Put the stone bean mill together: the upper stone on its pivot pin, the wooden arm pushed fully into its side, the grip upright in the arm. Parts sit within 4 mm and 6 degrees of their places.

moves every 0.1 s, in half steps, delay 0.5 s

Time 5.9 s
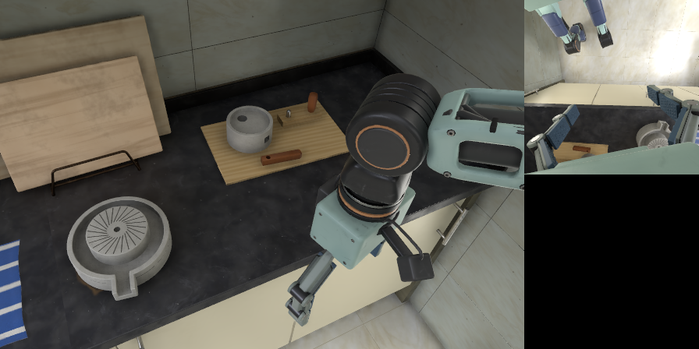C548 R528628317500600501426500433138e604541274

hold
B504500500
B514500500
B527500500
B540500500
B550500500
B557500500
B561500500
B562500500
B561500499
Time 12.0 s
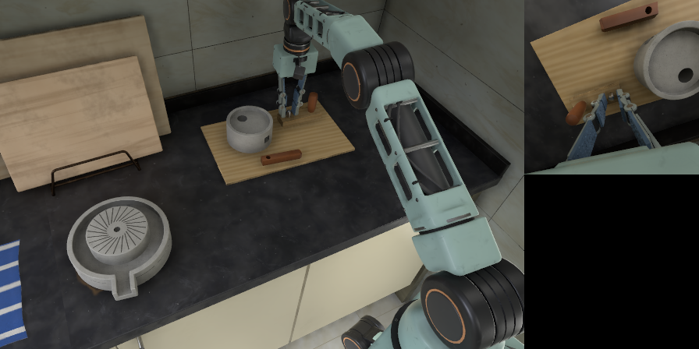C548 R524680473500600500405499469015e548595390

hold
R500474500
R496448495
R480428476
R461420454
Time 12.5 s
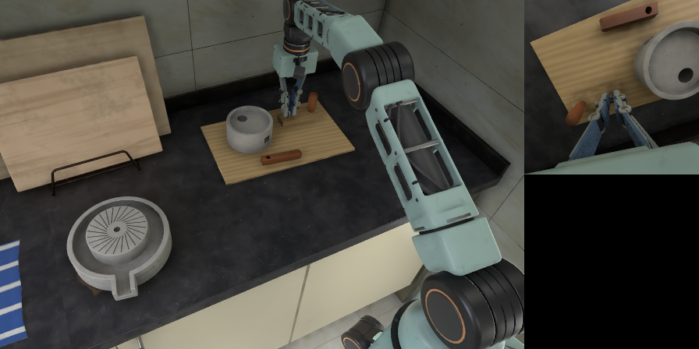C548 R524680473500600500405499469010e548595390

R442416434
R433426423
R423440412
R419456408
R415476403498500501500
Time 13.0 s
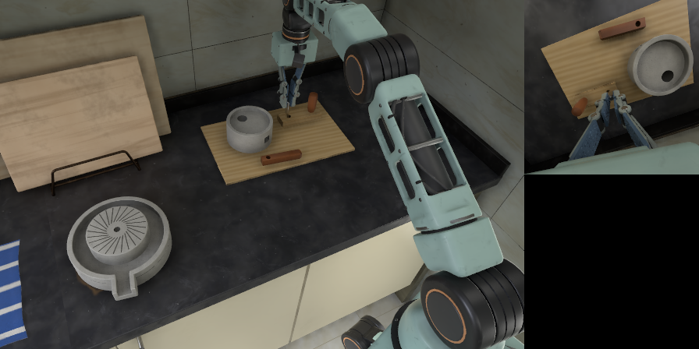C548 R519666468499600500405499469010e547586385

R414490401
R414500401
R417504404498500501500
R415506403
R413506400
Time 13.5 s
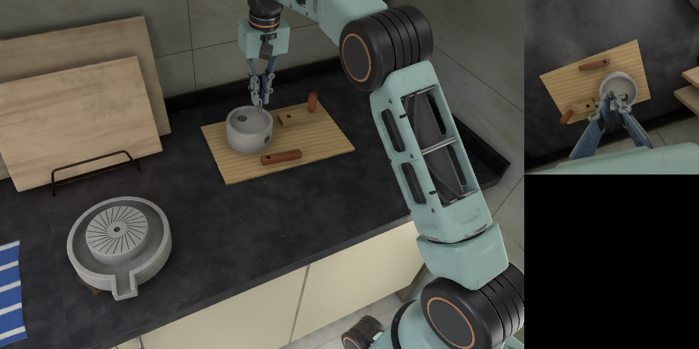C548 R499652444499600500405499469010e540570367

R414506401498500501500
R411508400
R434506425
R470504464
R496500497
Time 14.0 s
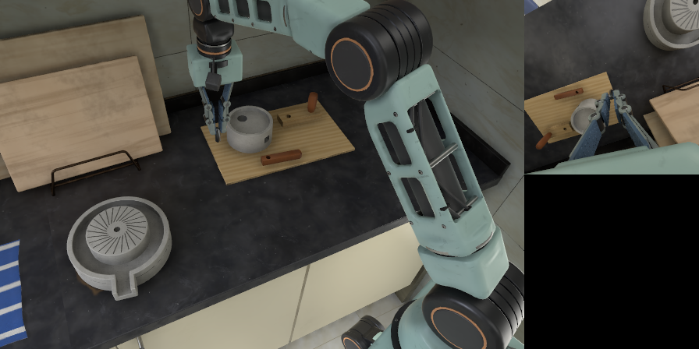C548 R475652417499600500405499469000e533563353

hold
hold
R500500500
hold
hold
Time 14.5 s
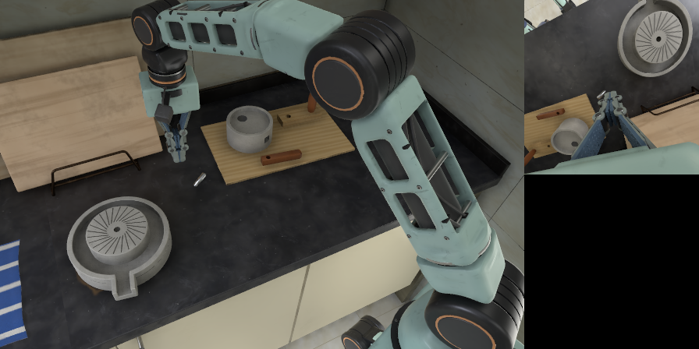C548 R461654402499600499405499470000e528563347

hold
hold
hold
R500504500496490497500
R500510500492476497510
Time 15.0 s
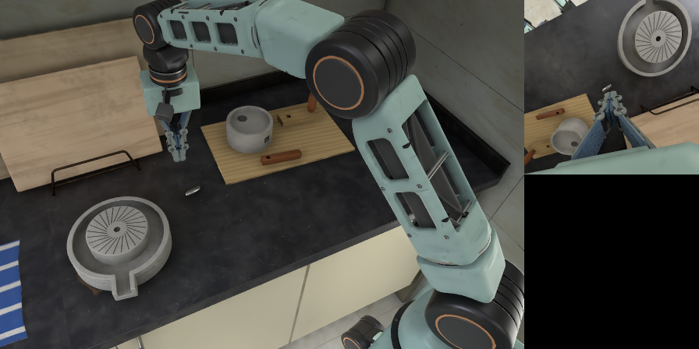C548 R461654402498600499405498469000e528563347

R500516500486462493508
R500518500484452490510
R500522500482444486500
R500524500482438484505
R501524502483436482500
R501524502486438480504
